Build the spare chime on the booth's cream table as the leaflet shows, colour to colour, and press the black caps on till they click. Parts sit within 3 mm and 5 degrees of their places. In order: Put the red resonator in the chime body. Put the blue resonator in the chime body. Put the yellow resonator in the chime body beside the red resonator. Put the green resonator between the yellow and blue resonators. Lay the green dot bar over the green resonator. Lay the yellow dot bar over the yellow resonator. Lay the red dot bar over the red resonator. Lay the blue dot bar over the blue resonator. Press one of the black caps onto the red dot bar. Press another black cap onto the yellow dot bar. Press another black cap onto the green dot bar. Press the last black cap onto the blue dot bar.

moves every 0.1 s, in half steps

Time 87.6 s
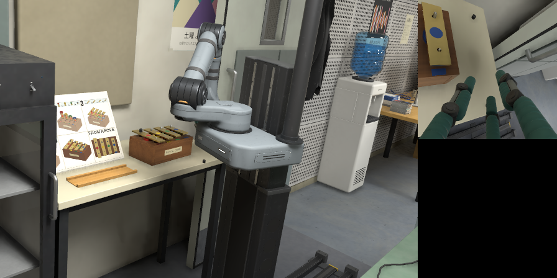C517 R506634729499563577499423563040e504530659

R590536526504528498500
R576560522503522500500
R555578515503516500500
R533590507503510500500
R516584503500506500500
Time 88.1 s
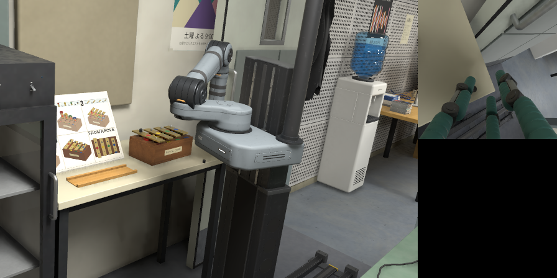C517 R527648735515561578512421560040e513548669

R503568500
R497544500
hold
R498502499
R498500499
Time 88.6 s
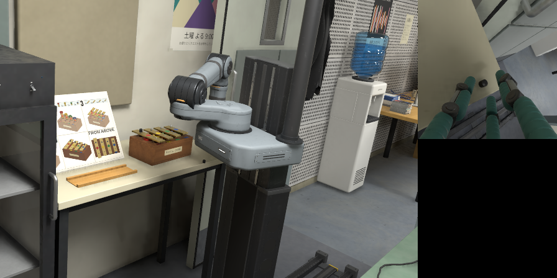C517 R528661735517561577513421560040e514557672

hold
hold
R507508516500500500489
R514518530
R511524530
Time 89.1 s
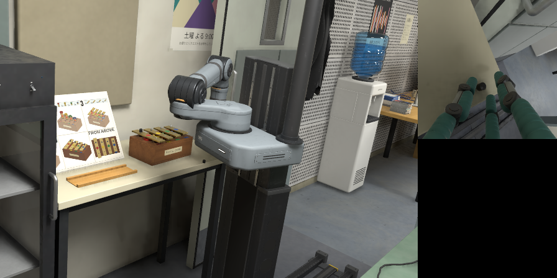C517 R530664740517561577513421560030e514560674

R506522521
R502514510
hold
hold
R498500499500500500485
hold
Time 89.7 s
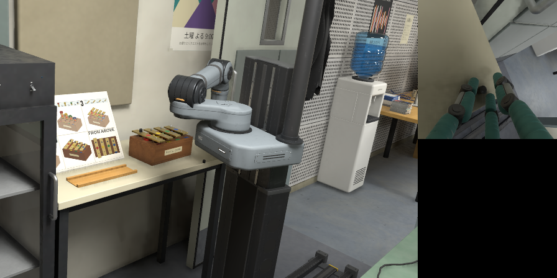C517 R530666742517561577513421560029e515563676

hold
hold
hold
hold
R501496498
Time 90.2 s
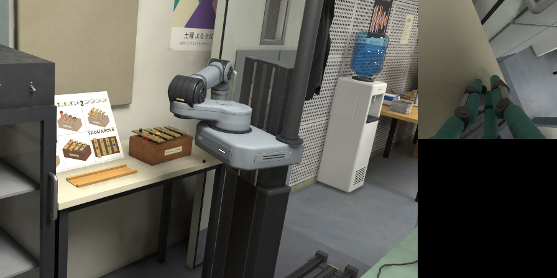C517 R530666742517561577513421560017e515563676

R501478498500500500507
R500456500
R499430502
R493408499500498500500
R478400492500496500500
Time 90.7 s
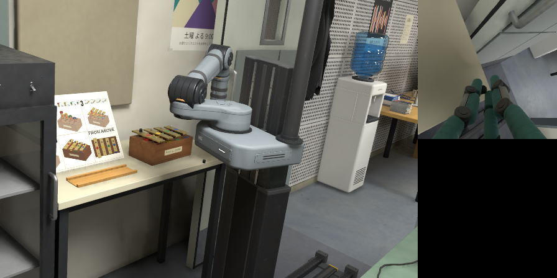C517 R529649741516561578513421560017e513549671

R462406486500492500500e472412461
R436426480500488500500e463426464
R415448473500484500500
R402470467501482498500
R396486465502480501500
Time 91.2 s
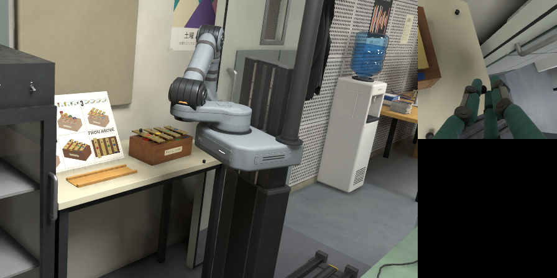C517 R509633733506561579504421561017e502532661

R395496464502478501500
R396500465500478500500
R396502465500480500500
R395502464500480500500
R396502462500480500500
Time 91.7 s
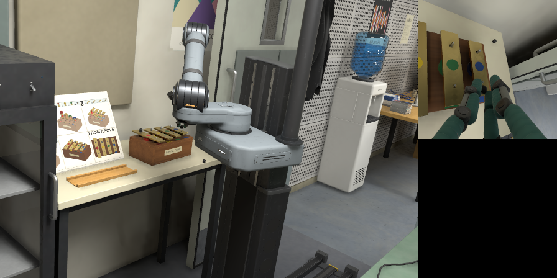C517 R480633723490561579492420560017e489531654

R396500462499478502500
R397500464499478502500
R403500466500480500500
R421504473500486500500
R446506481500490500500
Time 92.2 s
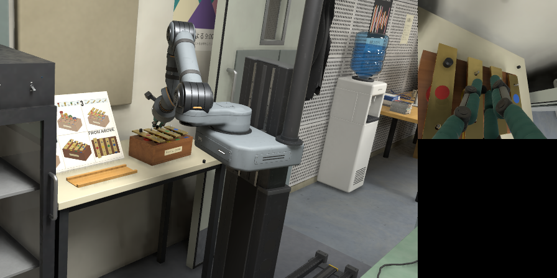C517 R455634714478561576483421558017e477531647

R474504491500494500500
R491500498
hold
hold
R495500519500500500490
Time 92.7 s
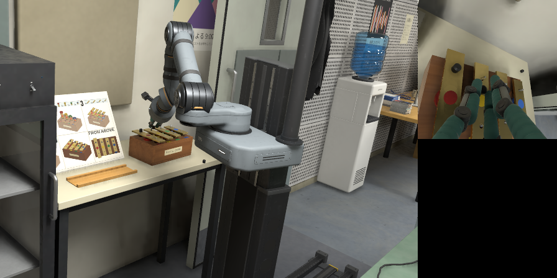C517 R453634713476561576481421558017e475531646

R489502535
R485504537
R487506531e489510525
R491512516
R498518506
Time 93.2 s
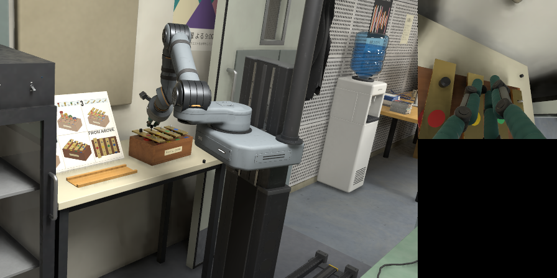C517 R450636722476561576481421558016e473533652

R500522500
R501524498
R500526500
R501534498
R500524500
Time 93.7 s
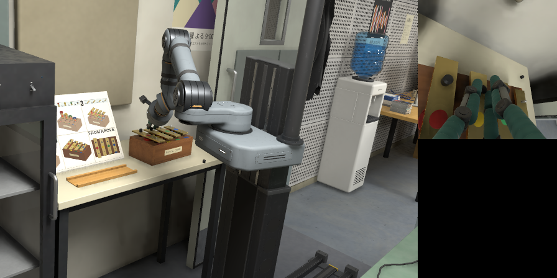C517 R450639721475558577482419555016e472538654

R500514500491500498509
R500506500
R501498498
R500496500
hold
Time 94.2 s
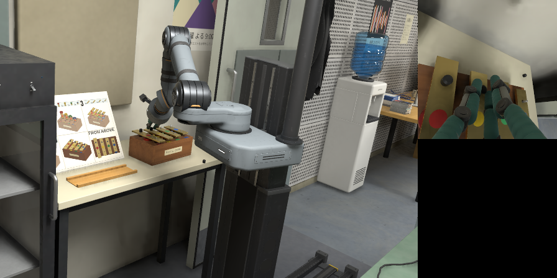C517 R450638722476562575481421559017e473536653

hold
hold
hold
R501496498502500501511
hold
hold
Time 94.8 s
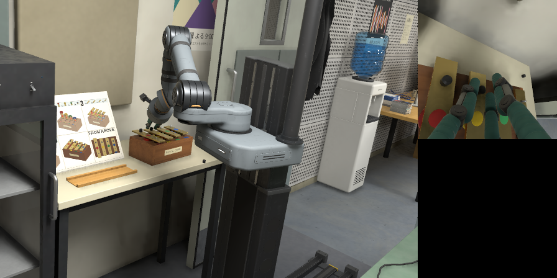C517 R450638721475561575482421558028e473536653

hold
R502494494500502500511
R507478485
R532474477500508500500
R567484476498522499500
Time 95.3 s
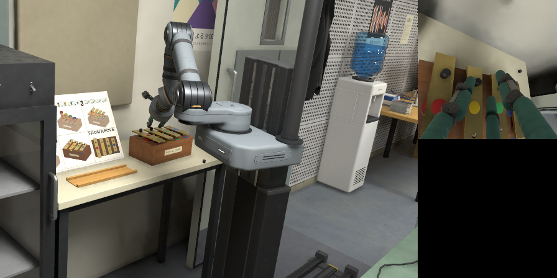C517 R453634719478561576483421558039e474532650

R593496479498532499500
R606500479500538500500
R610502478500540500500
R609502476498538499500
R610506478498538499500
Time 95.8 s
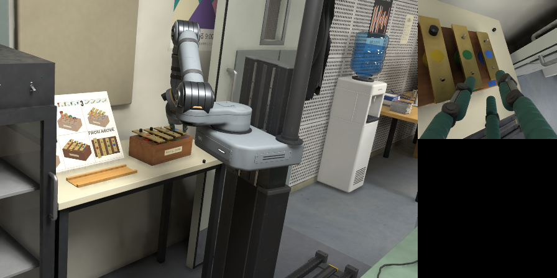C517 R484634712506562578505421562039e480530647

R610514478498540499500
R600532480498538499500
R589556481500532500500
R567578486500524500500
R542594491498516499500e501592548
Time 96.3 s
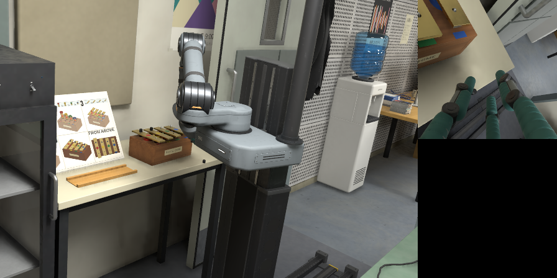C517 R507648707527562573523422558039e486540653

R519590495
R505572497500504500500
R501544498
R498520499500500500500
hold
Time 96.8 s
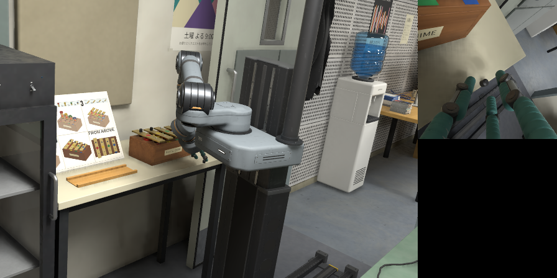C517 R508661707530562573524422557039e486557660

hold
hold
R511508515500500500490
R520518530
R517524530
R509522521
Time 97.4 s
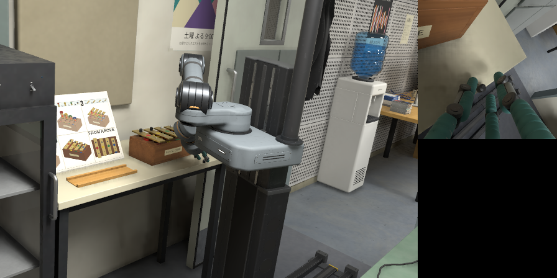C517 R511665711530562572524422557029e489560663

R504512508
R502504501
hold
R500500500500500500484
hold
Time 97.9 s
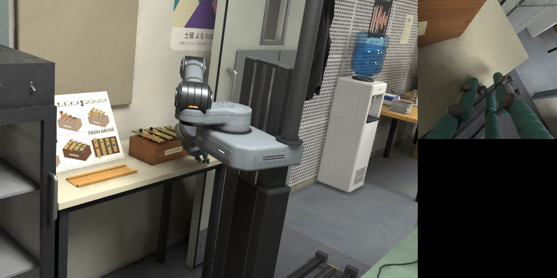C517 R512666713530562572524422557029e490562664

hold
hold
hold
hold
R502496501
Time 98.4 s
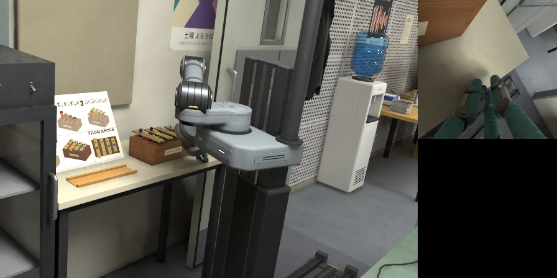C517 R512666713530562572524422557017e489562664

R502478504500500500507
R504458508
R503432513
R500410518500496500500
R488402521500488500500e509402476
